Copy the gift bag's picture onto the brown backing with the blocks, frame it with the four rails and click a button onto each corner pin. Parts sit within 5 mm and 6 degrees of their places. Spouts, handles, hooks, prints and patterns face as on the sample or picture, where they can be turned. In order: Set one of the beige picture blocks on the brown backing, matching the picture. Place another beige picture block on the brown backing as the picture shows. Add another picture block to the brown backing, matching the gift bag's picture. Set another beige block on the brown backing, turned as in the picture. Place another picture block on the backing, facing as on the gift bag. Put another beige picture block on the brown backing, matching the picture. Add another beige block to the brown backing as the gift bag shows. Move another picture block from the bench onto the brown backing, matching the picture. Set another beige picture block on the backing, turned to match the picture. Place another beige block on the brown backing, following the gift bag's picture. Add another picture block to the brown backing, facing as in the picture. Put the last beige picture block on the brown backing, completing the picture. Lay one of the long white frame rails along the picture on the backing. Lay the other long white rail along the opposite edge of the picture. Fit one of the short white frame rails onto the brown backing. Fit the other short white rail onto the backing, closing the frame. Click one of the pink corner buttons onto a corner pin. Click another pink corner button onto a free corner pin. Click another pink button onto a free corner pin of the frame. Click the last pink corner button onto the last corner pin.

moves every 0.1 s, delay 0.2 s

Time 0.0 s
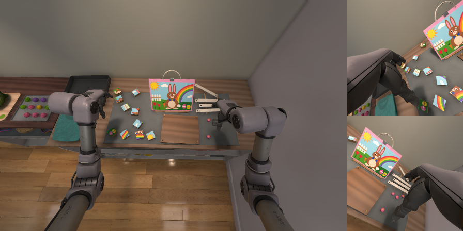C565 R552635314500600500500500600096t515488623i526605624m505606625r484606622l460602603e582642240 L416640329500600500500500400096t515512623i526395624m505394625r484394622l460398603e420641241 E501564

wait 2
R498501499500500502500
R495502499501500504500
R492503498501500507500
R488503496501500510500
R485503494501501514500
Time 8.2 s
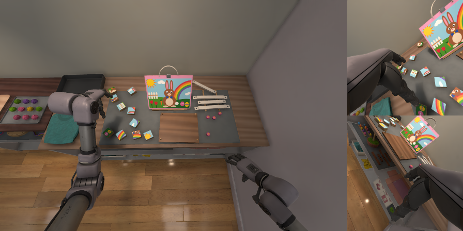C565 R585684259500600500448500586096t515488623i526605624m505606625r484606622l460602603e626607169 L416640329500600500500500400096t515512623i526395624m505394625r489460566l473462560e420641239 E501564

B513526430
B514528425
B515528424
B514527428
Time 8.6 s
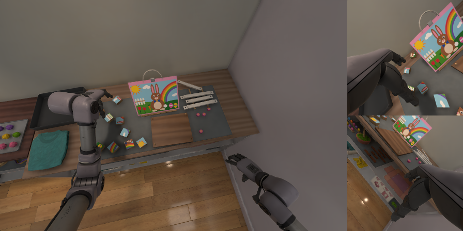C565 R585684259500600500448500586096t515488623i526605624m505606625r484606622l460602603e628607171 L416640329500600500500500400096t515512623i526395624m505394625r489460566l473462560e420641238 E501564

B513524433
B510520444
R501500500 B508516457
B505512469
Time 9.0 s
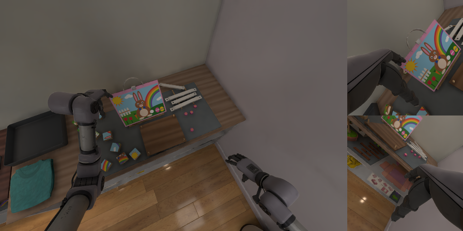C565 R584684259500600500448500586096t515488623i526605624m505606625r484606622l460602603e627607170 L415640329500600500500500400096t515512623i526395624m505394625r489460566l473462560e421641239 E501564

B503506484
hold
hold
hold
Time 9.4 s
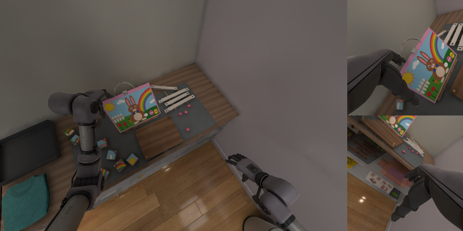C565 R585684259500600500448500586096t515488623i526605624m505606625r484606622l460602603e625608168 L415640329500600500500500400096t515512623i526395624m505394625r489460566l473462560e420641241 E501564

hold
hold
L489505497t500499500i500501500m500501500
L477511493t500496501i500504501m500504500
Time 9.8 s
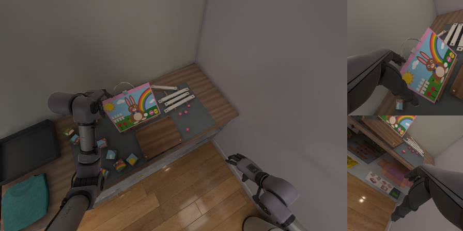C565 R585684259500600500448500586096t515488623i526605624m505606625r484606622l460602603e625608168 L416640329500600500500500400096t515512623i526395624m505394625r489460566l473462560e420641241 E501564

L464516489t500493501i499507501m500508500
L457519488500501500500t500491501i499509501m500510500
L452523488500502500500t500490500i499510500m500510500
L450528490500503500500t500490500i499510500m500510500
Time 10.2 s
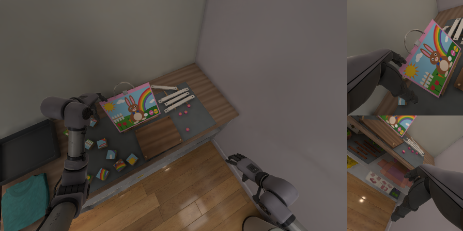C565 R585684259500600500448500586096t515488623i526605624m505606625r484606622l460602603e625607168 L405645326500600500500500400091t515506624i525401626m505400625r489460566l473462560e409639234 E501564

L453535496500506500500t500489500i499510500m500511500
L458541504501509500500t500489501i500504500m500506500r500500499l500500499
L462547510501511499500t500498500i500499500m500501500r500501500l500500499
L462552512501512500500t500499500i500501500m500501500r500500501l500500501
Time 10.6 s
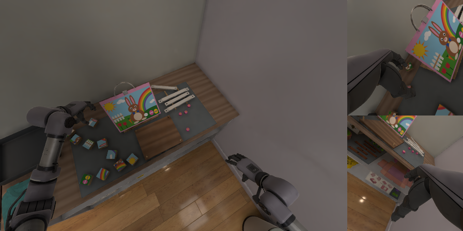C565 R585684259500600500448500586096t515488623i526605624m505606625r484606622l460602603e625607168 L385658323500600499493499400065t515493624i524414626m505413625r489460566l473462560e388629220 E501564

L465552513501512501500t500490499i500506500m500506499r500500499l500500499
L467552512500512501500t501476497i499513499m500513498r500500497l500500498
L474543510500510500500t500502500i500499500m500499500r500500501l500500501
L480534508500508500500t500508501i500498500m500498501r500500502l500500501
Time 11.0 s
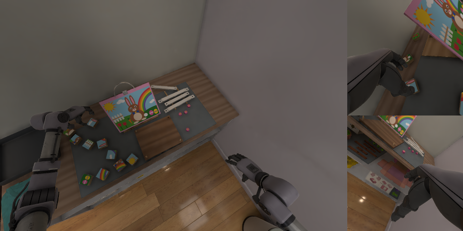C565 R585684259500600500448500586096t515488623i526605624m505606625r484606622l460602603e625608168 L369679327500600500476500403052t515485624i524417626m505418625r489460565l473462559e390628227 E501564

L490520505t499514501i501494500m500494501r500500502
hold
Lm500498500
L500500500500500501500
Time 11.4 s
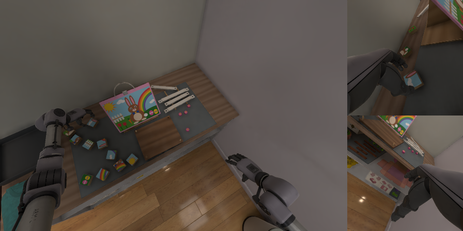C565 R585684259500600500448500586096t515488623i526605624m505606625r484606622l460602603e625608168 L362691330501600500467500405055t515488625i524417626m505418625r489460566l473462559e394625241 E501564

L500502501
L499511502500501501500
L499520503
L499524503501501500500
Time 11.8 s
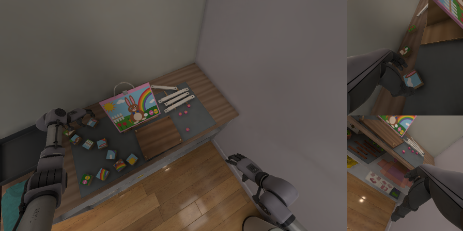C565 R585684259500600500448500586096t515488623i526605624m505606625r484606622l460602603e625608168 L362692330500600500467500406060t515490625i524415625m505416625r489460566l473462559e394625242 E501564

L500523502
L500514500
hold
hold
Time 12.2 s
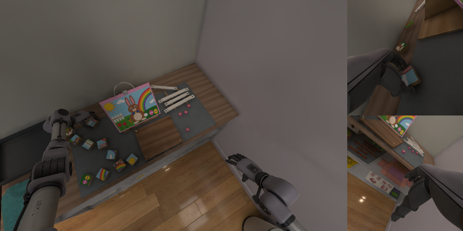C565 R585684259500600500448500586096t515488623i526605624m505606625r484606622l460602603e625608168 L362700331500600501466501406060t515490625i524415625m505416625r489460566l473462559e398621251 E501564

hold
Lt500498500i500502500m500502500
Lt500495500i500505500m500505500
hold
Lt500496500i500505500m500505500
Lt500496500i500505500m500505500
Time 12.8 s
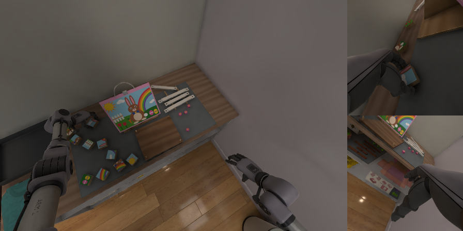C565 R585684259500600500448500586096t515488623i526605624m505606625r484606622l460602603e625608168 L362702331500600501466501406056t515489625i524418625m505418625r489460566l473462559e398621252 E501564

Lt500496500i500505500m500505500
Lt501500500i500501500m500501500
L499498500t501493499i500502499m500502499r500500499l500500499
L499488500t501485498i500505499m500505498r500500497l500500497
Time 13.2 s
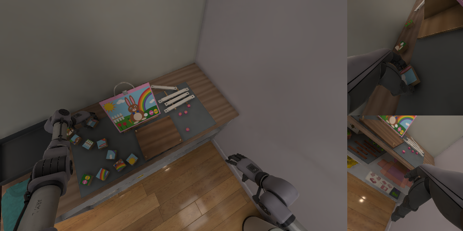C565 R585684259500600500448500586096t515488623i526605624m505606625r484606622l460602603e625608168 L362702331500600501466500406048t515486625i523423626m505423625r489460566l473462559e398621252 E501564

L500476500t501481497i499508499m500507498
L506467495500501500500t501483497m500508498r500500497l500500498
L514463489500502500500t501483497i499510499m500509498r500500497l500500498
L528467479500504500500r500500497l500500498
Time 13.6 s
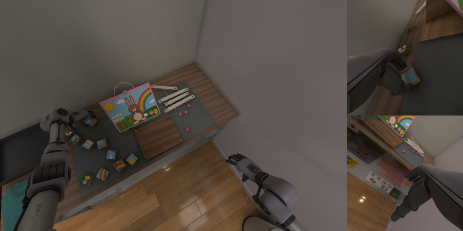C565 R585684259500600500448500586096t515488623i526605624m505606625r484606622l460602603e625608168 L362695331499600501466500406046t515484624i523423625m505423625r489460564l473462557e397623247 E501564

L540472471500506499500r500500497l500500498
L547474465500508499500
L548475466499508499500r500499497l500499498
L551477470499509499500
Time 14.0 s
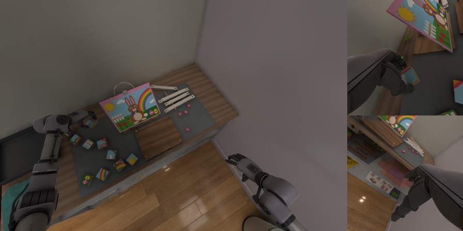C565 R585684259500600500448500586096t515488623i526605624m505606625r484606622l460602603e625607168 L375681321499600501460500408046t515484624i523423625m505423625r489460560l473462554e389628226 E501564

L554484476500510499500
L557493487500512499500r500499498l500499498
L559502498499513499500
L561508506499514499500
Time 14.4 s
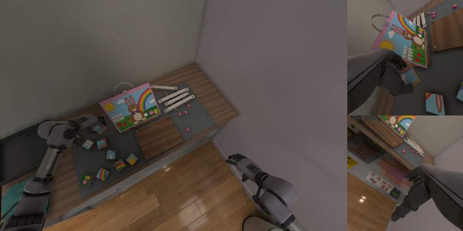C565 R585684259500600500448500586096t515488623i526605624m505606625r484606622l460602603e625608168 L397673310498600501448500415046t515484624i523423625m505423625r488459557l473461553e385627210 E501564

L561512507500514499500
L558515507500514499500
L559517507500514499500
L559518507500514500500
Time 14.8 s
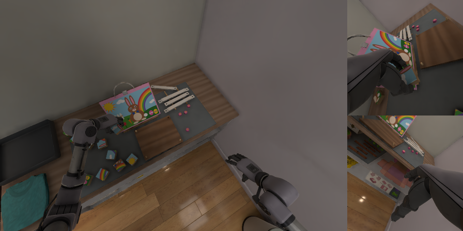C565 R585684259500600500448500586096t515488623i526605624m505606625r484606622l460602603e625608168 L422677312499600501432500427046t515484624i523423625m505423625r488458556l472461551e405642216 E501564

L558520506499514500500
L558521506499513500500
L551520506500512500500
L543518505500510500500
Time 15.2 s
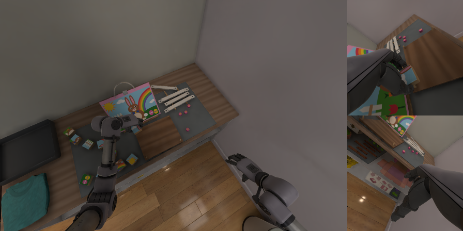C565 R585684259500600500448500586096t515488623i526605624m505606625r484606622l460602603e625608168 L446685315500600500418500442046t515484624i523423625m505423625r488458556l472461551e432650225 E501564

L534514504500508500500
L519508502
L506503501
hold
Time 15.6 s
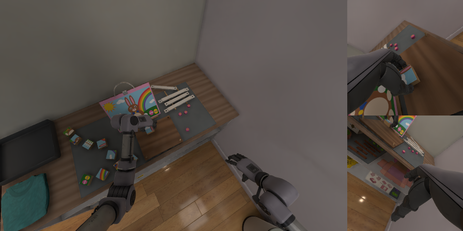C565 R585684259500600500448500586096t515488623i526605624m505606625r484606622l460602603e625608168 L463692318500600500411500454046t515484624i523423625m505423625r488458556l472461551e451649230 E501564

hold
L499505499500501500500
L499510499
L499513499
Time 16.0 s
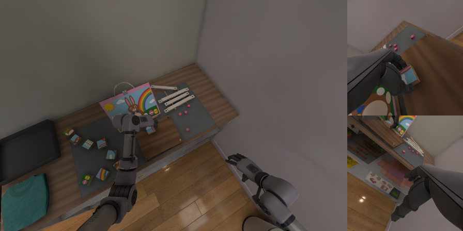C565 R585684259500600500448500586096t515488623i526605624m505606625r484606622l460602603e625608168 L464692318500600500411500454046t515484624i523423625m505423625r488458556l472461551e452649231 E501564

L500511500500500499500
L500507500
hold
hold
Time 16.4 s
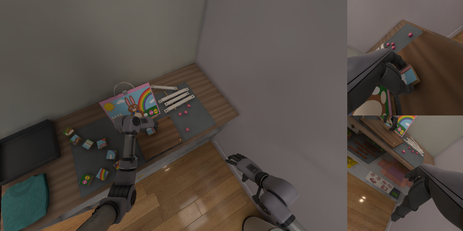C565 R585684259500600500448500586096t515488623i526605624m505606625r484606622l460602603e625608168 L464697317501600500411501455046t515484624i523423625m505423625r488458556l472461551e451649230 E501564

hold
Lt500491499i500505499m500504499r500499500
Lt499500500i500501500m500501500r500500501
Lt500501500i500499500m500499500r500501500
hold
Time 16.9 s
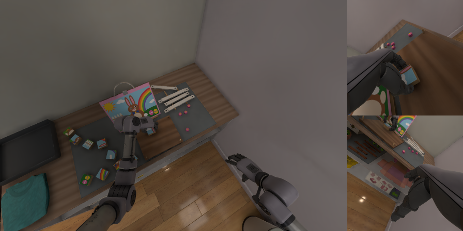C565 R585684259500600500448500586096t515488623i526605624m505606625r484606622l460602603e625608168 L463697317501600500411501455046t514485624i523423625m505423625r488458556l472461551e451649230 E501564

Lt501500500i500499500m500499500r500500499
L500498500i500498500m500499500
L499487500t500504500i501494500m500495500r500500501
L496476499500499500500t500505500m500494500r500501505l500501504
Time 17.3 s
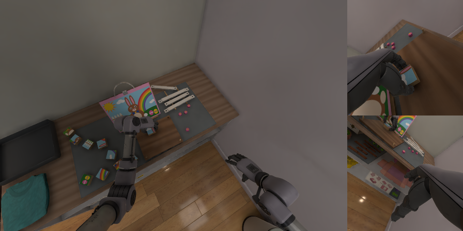C565 R585684259500600500448500586096t515488623i526605624m505606625r484606622l460602603e625608168 L463697317501600500411501455050t515486624i523422625m505422625r488459556l472461551e451649230 E501564

L480475496500497500500r500502506l501502505
L461481491499494500500t500502500m500498500r500501506l500502505
L446488488499491500500r500500505l500500504
L441493487500490500500r500500504l500500503
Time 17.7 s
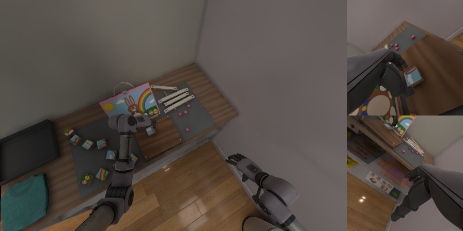C565 R585684259500600500448500586096t515488623i526605624m505606625r484606622l460602603e625608168 L458689316501600500412501452060t515491624i524416625m505416625r489460561l473462555e448650229 E501564

L440495486500490500500
L439495486500490500500l500500501
L438495487500490500500r500500501l500500501
L438496487500490500500
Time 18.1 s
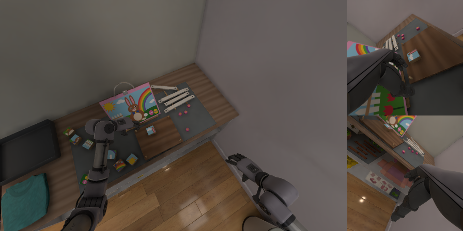C565 R585684259500600500448500586096t515488623i526605624m505606625r484606622l460602603e625607168 L434685310500600500420500440060t515491624i524416625m505416625r489460565l473463559e424649220 E501564

L439497488500491500500
L438498488500491500500
L437499491500491500500
L437501495500491500500
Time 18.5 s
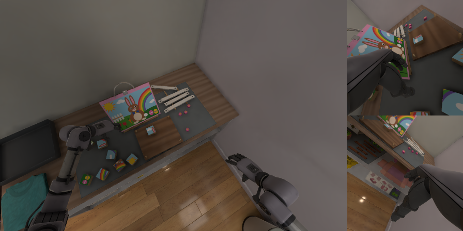C565 R585684259500600500448500586096t515488623i526605624m505606625r484606622l460602603e625607168 L408684305500600499429500430060t515491624i524416625m505416625r489460566l473463559e397638210 E501564

L439503498500492500500
L437505498500493501500
L438507498501493501500
L439508499501493501500
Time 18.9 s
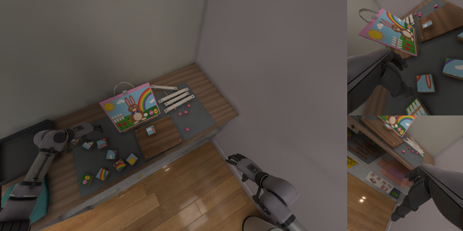C565 R585684259500600500448500586096t515488623i526605624m505606625r484606622l460602603e625607168 L382684302501600499438500421060t515491624i524416625m505416625r489460566l473463559e380622206 E501564

L440510499500493500500
L444510499500494500500
L454509499500495501500
L465508499499496501500
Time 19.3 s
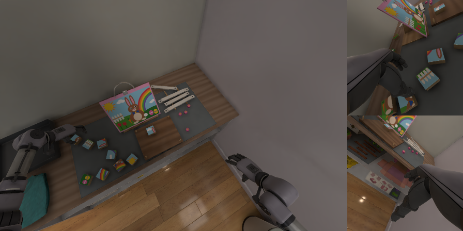C565 R585684259500600500448500586096t515488623i526605624m505606625r484606622l460602603e625608168 L356688301501600500447501415060t515491624i524416625m505416625r489460566l473463559e376616212 E501564

L481505499
L494502500
L500501499500500501500
hold
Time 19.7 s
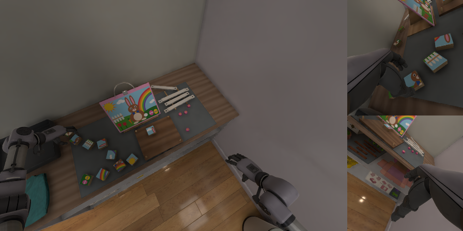C565 R585684259500600500448500586096t515488623i526605624m505606625r484606622l460602603e625608168 L344690300501600500451500413060t515491624i524416625m505416625r489460566l473463559e378616222 E501564

L500500500
L499501501
L499510501500499500500
L499520501500498501500
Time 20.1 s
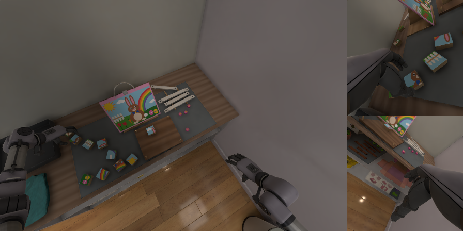C565 R585684259500600500448500586096t515488623i526605624m505606625r484606622l460602603e625608168 L344690300500600500451500413060t515491624i524416625m505416625r489460566l473463559e378616222 E501564

L499525501
L499522501500499500500
L500513501
hold
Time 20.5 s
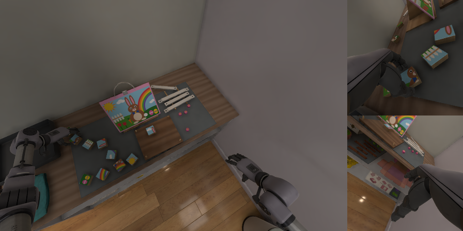C565 R585684259500600500448500586096t515488623i526605624m505606625r484606622l460602603e625608168 L343697300500600500452500412060t515491624i524416625m505416625r489460566l473463559e381619227 E501564

hold
hold
Lt500498500i500502500m500502500
L500500500t500495500i500505500m500505500
hold
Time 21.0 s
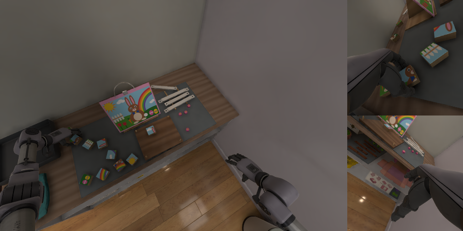C565 R585684259500600500448500586096t515488623i526605624m505606625r484606622l460602603e625608168 L343701301500600500453500412060t515491624i524416625m505416625r489460566l473463559e383619231 E501564

Lt500495500i500505500m500505500
Lt500496500i500505500m500505500
Lt500496500i500505500m500505500
Lt500499500i500501500m500501500
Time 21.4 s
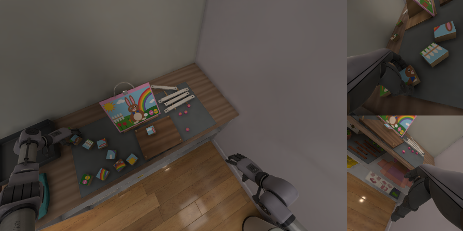C565 R585684259500600500448500586096t515488623i526605624m505606625r484606622l460602603e625608168 L343701301500600500453500412049t515486624i523422625m505421625r489460566l473463559e383619231 E501564

L500498500t501492499i500502499m500502499r500500499l500500499
L500487500t501485498i500505499m500505499r500500497l500500497
L499475500t501482497i499508499m500507498
L499469499m500508498r500500497l500500497
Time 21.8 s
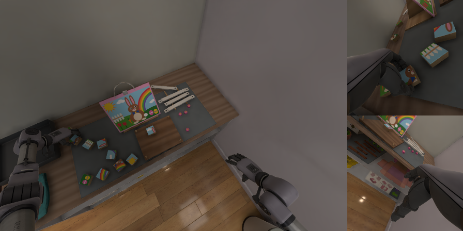C565 R585684259500600500448500586096t515488623i526605624m505606625r484606622l460602603e625608168 L343700301500600500453500412047t515485624i523423625m505423625r489460566l473463559e383619230 E501564

L500471500t501483497i499510499m500510498r500500497l500500498
L501481500t502483497r500500497l500500498
Lr500500497l500500498
hold
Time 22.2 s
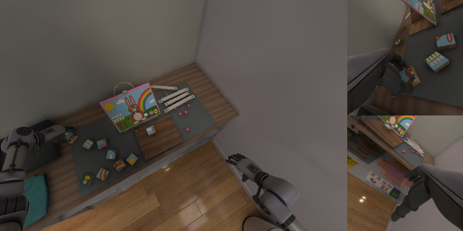C565 R585684259500600500448500586096t515488623i526605624m505606625r484606622l460602603e625608168 L343689301499600500453499412046t514484624i523423625m505423625r489460562l473463556e377616221 E501564

Lm500509498r500499497l500499498
B499499499
B493495490
Lr500499499l500499499 B481487474
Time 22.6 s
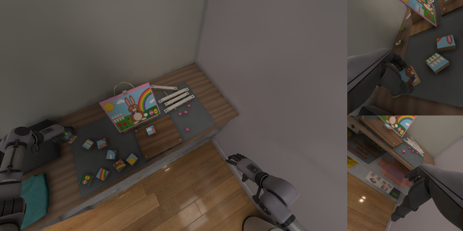C565 R585684259500600500448500586096t515488623i526605624m505606625r484606622l460602603e625608168 L343687301500600500453500412046t515484624i523423625m505423625r488459558l473462553e376615220 E501564

B467479456
B456472442
Lr500499499l500499499 B453470437
B455471439
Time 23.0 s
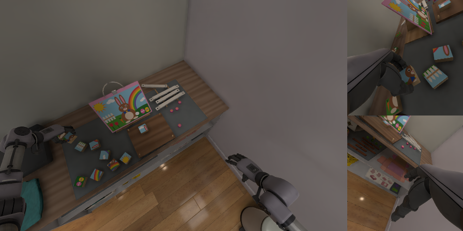C565 R585684260500600500448500586096t515488623i526605624m505606625r484606622l460602603e624608173 L343687301500600500453500412046t515484624i523423625m505423625r488458557l472461552e374615219 E501564

B461475447
B472482463
B486492482
hold
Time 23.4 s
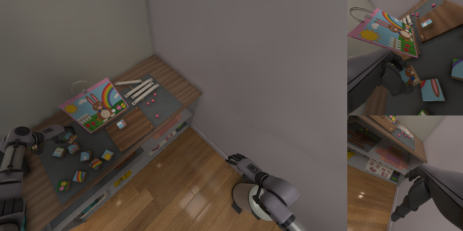C565 R585684259500600500448500586096t515488623i526605624m505606625r484606622l460602603e625607168 L343688300500600500453500412046t515484624i523423625m505423625r488457556l472460551e376615220 E501564

hold
hold
hold
hold
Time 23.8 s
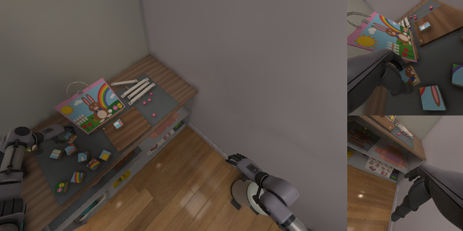C565 R584684259500600500448500586096t515488623i526605624m505606625r484606622l460602603e625608168 L343687301500600500453500412046t515484624i523423625m505423625r488457556l472460551e376615220 E501564

hold
L513498502500493500500
L528497504500485500500
L544495504500479500500
